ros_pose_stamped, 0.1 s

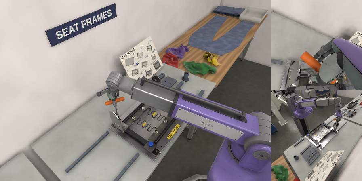R 730 143 262, -14 3 -99, 88 -45 -14, 35, tips 15 23 122, 21 72 123, 4 72 123, -12 72 120, -27 75 108. Base. Camera 166 605 999, 47 -56 -68, -79 -61 -4
pose: {position: {x: 0.7295, y: 0.1431, z: 0.2620}, orientation: {x: -0.850, y: -0.522, z: 0.052, w: 0.052}}
gripper: {position: 0.0346}
thumb: {thumb_x: 0.0152, thumb_y: 0.0227, thumb_z: 0.1220}
index: {index_x: 0.0207, index_y: 0.0722, index_z: 0.1227}
middle: {middle_x: 0.0041, middle_y: 0.0724, middle_z: 0.1230}
ring: {ring_x: -0.0120, ring_y: 0.0725, ring_z: 0.1198}
little: {little_x: -0.0271, little_y: 0.0745, little_z: 0.1076}
base: {forward: 0.0000, left: 0.0000, turn_left: 0.000}

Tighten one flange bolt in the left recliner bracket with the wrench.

pose: {position: {x: 0.7304, y: 0.1481, z: 0.2686}, orientation: {x: -0.865, y: -0.470, z: 0.086, w: 0.153}}
gripper: {position: 0.0348}
thumb: {thumb_x: 0.0150, thumb_y: 0.0224, thumb_z: 0.1220}
index: {index_x: 0.0209, index_y: 0.0720, index_z: 0.1227}
middle: {middle_x: 0.0041, middle_y: 0.0717, middle_z: 0.1229}
ring: {ring_x: -0.0120, ring_y: 0.0726, ring_z: 0.1199}
little: {little_x: -0.0271, little_y: 0.0746, little_z: 0.1072}
base: {forward: -0.0002, left: 0.0000, turn_left: 0.000}
